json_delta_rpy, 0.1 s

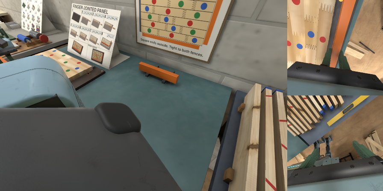R 305 -305 1158, 0 0 -100, 0 -100 0, 110. L -53 811 930, -1 1 -100, -93 -37 1, 23. Base. Head 57 44. Camera 182 69 1240, 39 61 -69, 84 -54 0

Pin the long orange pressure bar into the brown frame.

{"left": {"position": {"x": 2.8, "y": 1.5, "z": -4.8}, "grip": 0.13}}
